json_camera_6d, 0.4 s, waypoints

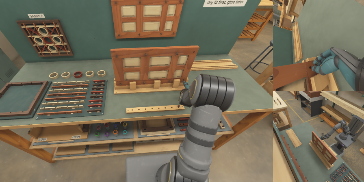R 316 -50 814, -8 -74 66, 64 48 60, 5, tips 13 30 104, 20 47 106, 5 47 105. Base. Head -5 48. Camera 1494, 0 -67 -74
{"arm": {"position": [0.316, -0.050, 0.814], "rotation": [0.765, -0.470, -0.439, 0.639, 0.476, 0.604], "gripper": 0.005, "thumb": [0.013, 0.030, 0.104], "index": [0.020, 0.047, 0.106], "middle": [0.005, 0.047, 0.105]}, "base": [0.000, 0.000, 0.000], "head": [-0.086, 0.839]}

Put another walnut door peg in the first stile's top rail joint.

{"arm": {"position": [0.317, -0.052, 0.815], "rotation": [0.763, -0.475, -0.438, 0.637, 0.437, 0.635], "gripper": 0.000, "thumb": [0.014, 0.041, 0.101], "index": [0.019, 0.041, 0.104], "middle": [0.005, 0.041, 0.103]}, "base": [0.000, 0.000, 0.000], "head": [-0.088, 0.839]}
